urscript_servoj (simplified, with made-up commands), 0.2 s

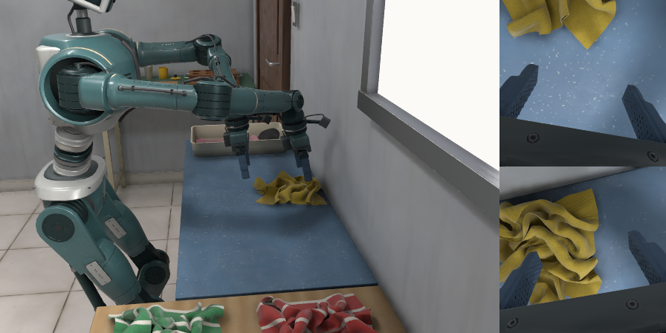R joints 87 17 -101 64 -97 69 -131, 610 -96 906, 22 2 -98, 2 -100 -2, 94. L joints 94 2 -109 87 86 -69 80, 446 -64 909, 15 -3 -99, -12 -99 1, 92. Torso joints 417. Base. Camera 324 -1369 1428, 9 93 -37, 99 -11 -2
right: servoj([1.5135, 0.3023, -1.7612, 1.1253, -1.6866, 1.1975, -2.2869])
right: rq_move(38)
left: servoj([1.6434, 0.0383, -1.9034, 1.5180, 1.5038, -1.2069, 1.3882])
left: rq_move(42)
set_torso([0.417])
set_base([0.000, 0.000, 0.0000])

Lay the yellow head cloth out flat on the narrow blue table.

right: servoj([1.4740, 0.3142, -1.7714, 1.1099, -1.7394, 1.0972, -2.3124])
right: rq_move(120)
left: servoj([1.6104, 0.0373, -1.9364, 1.5005, 1.4197, -1.1342, 1.2612])
left: rq_move(124)
